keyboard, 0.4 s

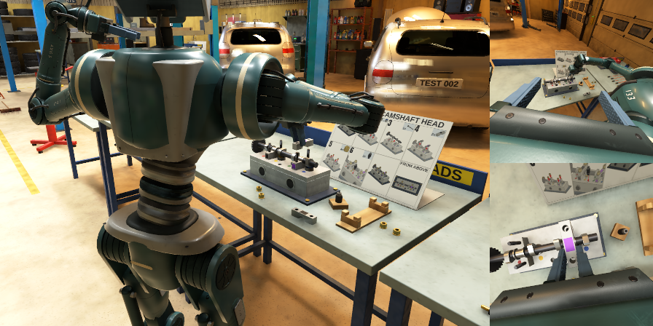R 184 370 1204, 27 94 21, 62 0 -79, 20. L -329 22 1158, 94 31 16, 17 0 -99, 110. Base. Camera 554, 0 35 94, 100 1 0

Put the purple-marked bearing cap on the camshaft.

R> f5 x10
